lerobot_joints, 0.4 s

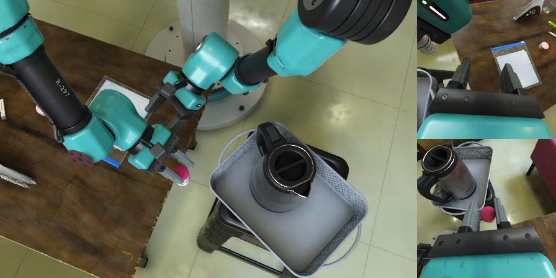R joints -2 71 89 97 32 20, 637 44 199, 33 77 -55, 92 -40 0, 30. L joints 4 75 121 154 58 -32, 511 -23 170, 61 -55 -56, -67 -74 -1, 60. Camera 851 134 990, -35 -5 -94, -14 99 0
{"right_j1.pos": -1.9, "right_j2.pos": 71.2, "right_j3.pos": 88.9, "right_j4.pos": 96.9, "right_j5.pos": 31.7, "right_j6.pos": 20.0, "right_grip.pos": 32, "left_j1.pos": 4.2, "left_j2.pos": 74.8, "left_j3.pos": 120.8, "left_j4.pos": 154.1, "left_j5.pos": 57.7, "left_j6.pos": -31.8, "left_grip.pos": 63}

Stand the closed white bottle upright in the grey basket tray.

{"right_j1.pos": -10.6, "right_j2.pos": 78.8, "right_j3.pos": 76.6, "right_j4.pos": 70.3, "right_j5.pos": 37.8, "right_j6.pos": 39.7, "right_grip.pos": 24, "left_j1.pos": 4.0, "left_j2.pos": 75.1, "left_j3.pos": 123.9, "left_j4.pos": 154.2, "left_j5.pos": 60.5, "left_j6.pos": -33.2, "left_grip.pos": 63}
